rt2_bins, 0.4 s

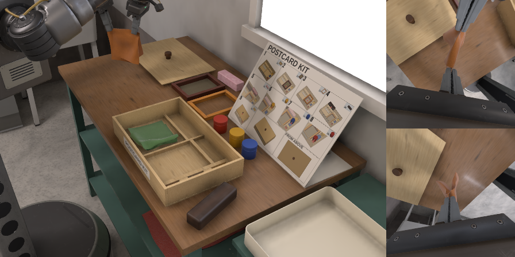R 571 -60 225, -11 23 -97, -90 -43 0, 2. L 525 37 225, 11 -23 -97, -90 -43 0, 2. Base. Camera -409 -1214 842, 61 53 -59, 66 -75 0

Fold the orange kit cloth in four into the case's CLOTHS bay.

0 128 128 128 128 128 128 255 128 128 128 127 128 128 242 128 128 106
